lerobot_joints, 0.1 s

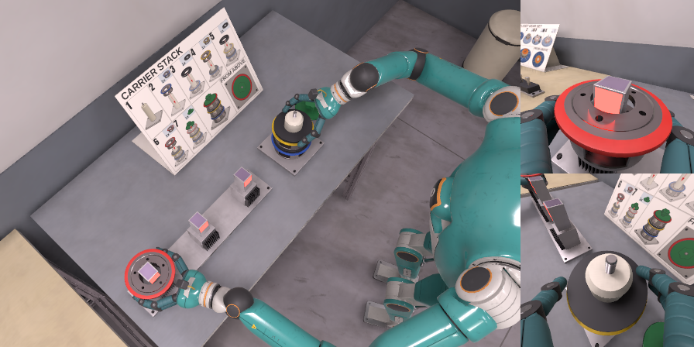R joints 69 52 -27 117 53 -77 113, 586 -105 130, 62 40 -67, 60 -80 8, 107, tips 0 -66 145, 12 48 147, -12 67 145. L joints 55 54 -19 74 12 -22 138, 782 427 97, 99 5 -15, 6 -100 4, 103, tips 0 66 145, 12 -54 147, -12 -55 146. Torso joints 421. Base. Camera 442 560 1130, 16 -43 -89, -94 -35 0
{"right_j1.pos": 68.5, "right_j2.pos": 52.1, "right_j3.pos": -26.8, "right_j4.pos": 117.1, "right_j5.pos": 53.0, "right_j6.pos": -77.5, "right_j7.pos": 112.9, "right_grip.pos": 85, "right_thumb_x.pos": 0.0, "right_thumb_y.pos": -66.3, "right_thumb_z.pos": 144.7, "right_index_x.pos": 11.5, "right_index_y.pos": 48.3, "right_index_z.pos": 147.0, "right_middle_x.pos": -11.5, "right_middle_y.pos": 66.6, "right_middle_z.pos": 145.4, "left_j1.pos": 55.0, "left_j2.pos": 54.1, "left_j3.pos": -18.5, "left_j4.pos": 73.5, "left_j5.pos": 11.7, "left_j6.pos": -22.3, "left_j7.pos": 138.1, "left_grip.pos": 82, "left_thumb_x.pos": 0.0, "left_thumb_y.pos": 66.3, "left_thumb_z.pos": 145.4, "left_index_x.pos": 11.5, "left_index_y.pos": -53.6, "left_index_z.pos": 146.6, "left_middle_x.pos": -11.5, "left_middle_y.pos": -54.5, "left_middle_z.pos": 146.5, "t1.pos": 420.8, "forward.pos": 0.0, "left.pos": 0.0, "turn_left.pos": 0.0}

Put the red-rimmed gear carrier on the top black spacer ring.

{"right_j1.pos": 68.5, "right_j2.pos": 52.2, "right_j3.pos": -26.8, "right_j4.pos": 117.2, "right_j5.pos": 53.1, "right_j6.pos": -77.4, "right_j7.pos": 112.9, "right_grip.pos": 100, "right_thumb_x.pos": 0.0, "right_thumb_y.pos": -76.4, "right_thumb_z.pos": 144.7, "right_index_x.pos": 11.5, "right_index_y.pos": 73.1, "right_index_z.pos": 147.0, "right_middle_x.pos": -11.5, "right_middle_y.pos": 74.3, "right_middle_z.pos": 146.4, "left_j1.pos": 55.0, "left_j2.pos": 54.1, "left_j3.pos": -18.5, "left_j4.pos": 73.6, "left_j5.pos": 11.7, "left_j6.pos": -22.3, "left_j7.pos": 138.1, "left_grip.pos": 80, "left_thumb_x.pos": 0.0, "left_thumb_y.pos": 67.4, "left_thumb_z.pos": 145.3, "left_index_x.pos": 11.5, "left_index_y.pos": -47.2, "left_index_z.pos": 146.6, "left_middle_x.pos": -11.5, "left_middle_y.pos": -53.5, "left_middle_z.pos": 146.5, "t1.pos": 420.8, "forward.pos": 0.1, "left.pos": 0.1, "turn_left.pos": 0.0}
